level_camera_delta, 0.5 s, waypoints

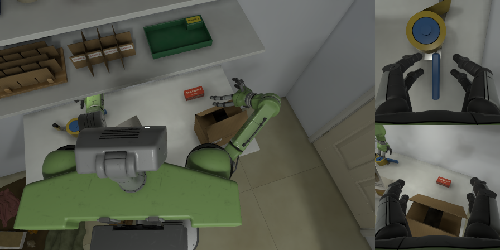R 185 955 611, -56 57 60, 73 0 68, 126, tips 18 -74 146, 18 74 147, -18 74 147, -18 -74 146. L -564 1244 651, -44 87 -23, -45 0 89, 60, tips 18 38 147, 18 -38 146, -18 -38 147, -18 38 147. Base. Camera 1335, 1 91 42, 100 -1 0

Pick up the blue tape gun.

R500500500500501500500t500499500i500500500m500500500r500500500 L498533496500500500489t500494500i500505500m500505500r500495500 B500501500
